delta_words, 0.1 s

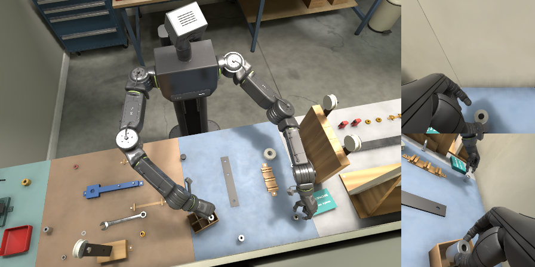R -17 1010 182, 6 100 5, 94 -4 -33, 12, tips 13 22 104, 13 54 106, 6 37 55, -8 36 48, -18 35 44. L 372 1035 161, -26 93 -27, -70 1 72, 18, tips 13 -18 104, 12 -61 105, 6 -36 62, -8 -34 56, -18 -33 50. Base. Camera 1098, -4 88 48, 100 5 0

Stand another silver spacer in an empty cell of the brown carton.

R right 1 down 23 tipaway 1 close 12t501508498i501492498m500500500r500500500l500500500 L left 4 down 20 near 7 tipaway 0 open 2t500502500i500498500m499500500r500500500l500500500 B500500500
